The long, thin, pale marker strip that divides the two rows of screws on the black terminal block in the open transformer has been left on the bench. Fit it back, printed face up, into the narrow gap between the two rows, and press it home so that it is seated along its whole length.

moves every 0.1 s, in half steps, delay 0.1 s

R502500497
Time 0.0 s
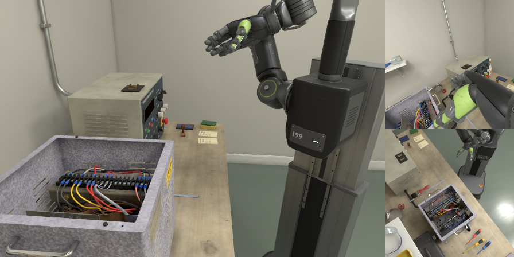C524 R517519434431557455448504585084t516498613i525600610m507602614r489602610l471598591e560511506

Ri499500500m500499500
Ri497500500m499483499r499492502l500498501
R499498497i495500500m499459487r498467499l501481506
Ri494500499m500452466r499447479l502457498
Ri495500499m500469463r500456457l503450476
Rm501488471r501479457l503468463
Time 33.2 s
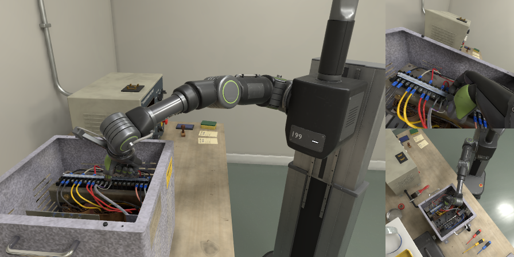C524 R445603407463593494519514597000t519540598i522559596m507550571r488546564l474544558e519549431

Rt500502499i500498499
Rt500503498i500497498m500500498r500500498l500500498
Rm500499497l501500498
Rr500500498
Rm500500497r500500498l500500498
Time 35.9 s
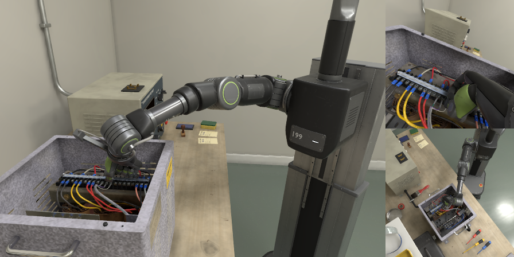C524 R445605407462592494519514597000t519544596i522557595m507550565r488547558l474545554e519550431

R503474502
R502452504502498504500t500498500i500501499m500500501r500499501l500500501
R504436505504496508500t500491502i499509501m500500502r500500502l500499502
R505414506508496513500t500486501i498514502m500499504r500498503
R505398511510494517500i498513502m500501505r500500504l500499503
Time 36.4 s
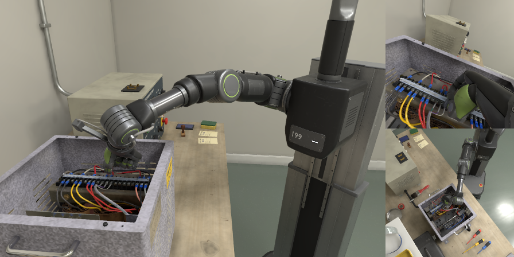C524 R445597408460592495518513598000t519541597i522559595m507550566r488547559l474545554e519544432

R505390511512492518500r500500504l500500503e530432506
R505394513513492516500t500496500
R506416509512494515500r500500501
R504440505508496510500
R502466504505498506500
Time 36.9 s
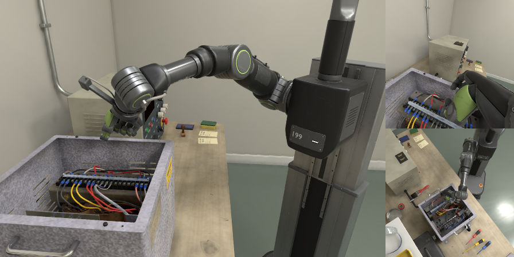C524 R445572411448585501510505599016t519529597i520572597m507550570r488547564l474544558e526528434

R502484501
R503496499
R503498499
hold
hold
hold
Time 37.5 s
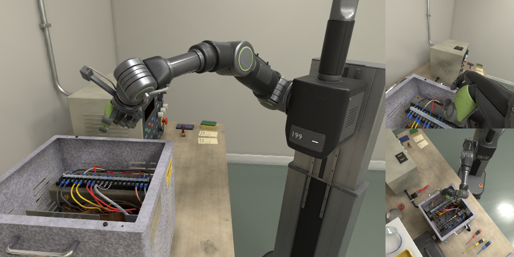C524 R445567411446584502509503600016t519529597i520572597m507550570r488547563l474544558e527527434

hold
R504498501
hold
hold
hold
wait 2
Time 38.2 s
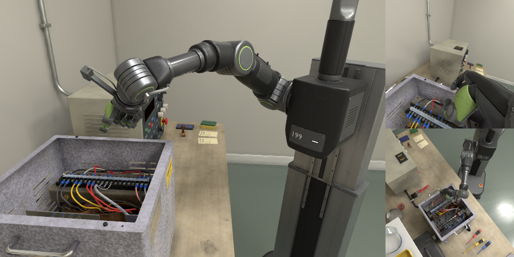C524 R445567411446584502509503600016t519529597i520572597m507550570r488547563l474544558e527526434

hold
hold
hold
hold
hold
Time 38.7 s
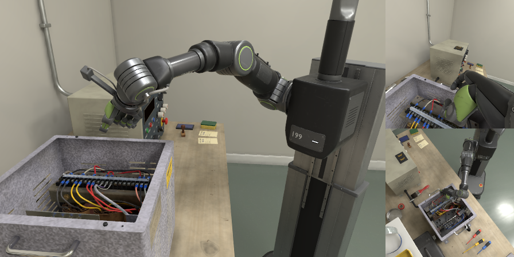C524 R445568411446584502509503600016t519529597i520572597m507550570r488547563l474544558e527526434

done
